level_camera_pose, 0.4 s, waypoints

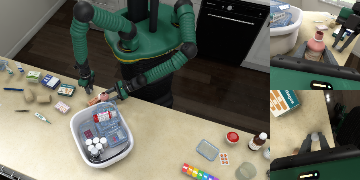R -299 1208 875, 0 100 0, 42 0 91, 26. L -200 1178 789, -90 34 -28, -30 0 95, 50. Base. Camera 1223, -1 81 59, 100 1 0
R425802469500600500542500591026 L450794447410534472470500595050 B500500500

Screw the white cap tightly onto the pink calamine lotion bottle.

R425801469500600500543500590000 L450794447410534472470500595041
